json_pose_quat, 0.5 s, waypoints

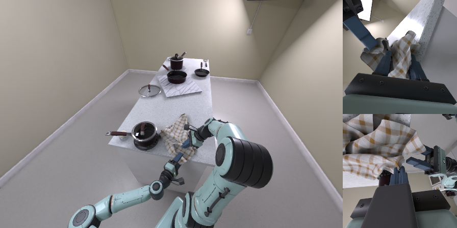R 192 -386 1010, 42 32 -85, -64 77 -2, 3. L 181 -341 938, 10 -98 -14, -26 11 -96, 43. Camera 10 -61 1623, 48 -54 -69, -75 -67 0
{"right": {"position": [0.192, -0.386, 1.010], "rotation": [0.262, -0.330, 0.903, 0.084], "gripper": 0.003}, "left": {"position": [0.181, -0.341, 0.938], "rotation": [0.046, 0.131, -0.745, 0.653], "gripper": 0.043}}

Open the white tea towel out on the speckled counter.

{"right": {"position": [0.192, -0.386, 1.013], "gripper": 0.006}, "left": {"position": [0.199, -0.337, 0.938]}}
